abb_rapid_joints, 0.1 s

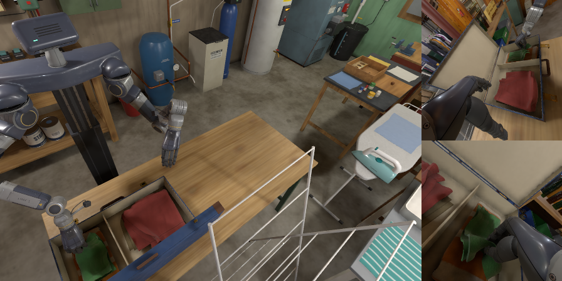R joints 57 66 -126 89 16 -43 83, 493 -239 106, 0 0 -100, 100 -7 0, 4, tips 15 33 125, 22 52 126, 1 52 126, -12 47 122, -28 49 109. L joints 44 43 -26 104 58 -112 -33, 454 249 383, 0 0 -100, -65 76 0, 96, tips 15 13 123, 21 -106 124, 4 -107 125, -12 -107 122, -28 -104 102. Torso joints 739. Base. Camera 1068 -73 1235, -49 47 -73, 62 78 9
T_ROB_R: MoveAbsJ [56.5,65.9,-125.7,89.0,16.4,-42.7,83.2], vmax, fine, tool0;
T_ROB_R: g_MoveTo 3.8;
T_ROB_R: Set_thumb [15.3,33.0,125.3];
T_ROB_R: Set_index [21.9,51.9,126.2];
T_ROB_R: Set_middle [1.2,51.8,125.8];
T_ROB_R: Set_ring [-12.4,47.0,121.6];
T_ROB_R: Set_little [-28.1,49.0,108.7];
T_ROB_L: MoveAbsJ [43.6,42.8,-25.5,104.2,58.4,-112.3,-33.0], vmax, fine, tool0;
T_ROB_L: g_MoveTo 96.0;
T_ROB_L: Set_thumb [15.1,12.5,122.8];
T_ROB_L: Set_index [20.9,-106.0,123.9];
T_ROB_L: Set_middle [4.0,-106.8,125.4];
T_ROB_L: Set_ring [-12.4,-107.3,121.9];
T_ROB_L: Set_little [-28.0,-104.2,102.3];
Set_torso [739.2];
Set_base [0.0,0.0,0.0];

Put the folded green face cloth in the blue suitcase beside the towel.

T_ROB_R: MoveAbsJ [56.9,66.0,-125.7,89.6,16.3,-43.0,83.2], vmax, fine, tool0;
T_ROB_R: g_MoveTo 0.0;
T_ROB_R: Set_thumb [16.3,50.0,121.3];
T_ROB_R: Set_index [20.9,51.9,126.2];
T_ROB_R: Set_middle [3.2,58.8,126.8];
T_ROB_R: Set_ring [-14.4,62.0,125.6];
T_ROB_R: Set_little [-32.1,63.0,111.7];
T_ROB_L: Set_thumb [15.0,12.6,123.3];
T_ROB_L: Set_index [20.9,-106.7,123.5];
T_ROB_L: Set_middle [4.0,-106.8,124.6];
T_ROB_L: Set_little [-27.6,-104.2,102.2];
